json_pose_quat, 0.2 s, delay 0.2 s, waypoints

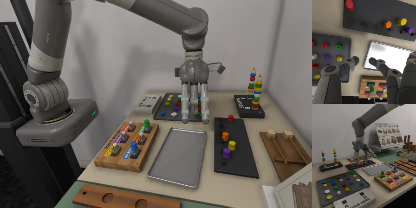R 619 49 95, -1 -7 -100, 0 -100 7, 26, tips 0 -26 175, 30 122 159, 0 24 178, -30 125 157. Base. Camera 606 -521 391, -20 88 -43, 98 17 -11
{"arm": {"position": [0.619, 0.049, 0.095], "rotation": [0.035, 0.999, 0.000, -0.004], "gripper": 0.026, "thumb": [0.000, -0.026, 0.175], "index": [0.030, 0.122, 0.159], "middle": [0.000, 0.024, 0.178], "ring": [-0.030, 0.125, 0.157]}, "base": [0.000, 0.000, 0.000]}

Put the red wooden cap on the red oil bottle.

{"arm": {"position": [0.675, 0.066, 0.088], "rotation": [0.033, 0.996, 0.078, 0.004], "gripper": 0.027, "thumb": [0.000, -0.026, 0.176], "index": [0.030, 0.126, 0.155]}, "base": [0.000, 0.000, -0.001]}
